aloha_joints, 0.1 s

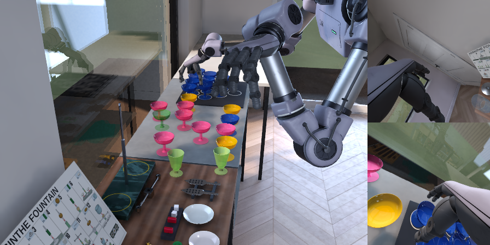R joints 9 42 72 31 -49 17, 494 -627 114, 0 0 -100, 91 -42 0, 87, tips 15 -4 124, 25 98 125, 5 98 125, -11 40 66, -27 38 59. L joints 20 19 138 -39 -109 8, 387 465 476, 10 57 -81, -68 -56 -48, 96, tips 15 12 123, 26 -105 124, 5 -106 125, -16 -106 122, -40 -102 103. Torso joints 740. Base. Camera 470 1165 762, 3 -90 -44, -100 -3 -1
[0.342, 0.326, 2.410, -0.674, -1.898, 0.139, 1.00, 0.015, 0.012, 0.123, 0.026, -0.105, 0.124, 0.005, -0.106, 0.125, -0.016, -0.106, 0.122, -0.040, -0.102, 0.103, 0.154, 0.730, 1.255, 0.543, -0.863, 0.296, 0.91, 0.015, -0.004, 0.124, 0.025, 0.098, 0.125, 0.005, 0.098, 0.125, -0.011, 0.040, 0.066, -0.027, 0.038, 0.059, 0.740, 0.000, 0.000, 0.000]

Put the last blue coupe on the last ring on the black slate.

[0.343, 0.324, 2.410, -0.676, -1.897, 0.137, 1.00, 0.015, 0.012, 0.123, 0.026, -0.105, 0.124, 0.005, -0.106, 0.125, -0.016, -0.106, 0.122, -0.040, -0.102, 0.103, -0.026, 0.729, 1.498, 0.448, -0.898, 0.479, 0.92, 0.015, -0.005, 0.124, 0.025, 0.097, 0.125, 0.005, 0.098, 0.125, -0.011, 0.040, 0.066, -0.027, 0.038, 0.059, 0.740, 0.000, 0.000, 0.000]
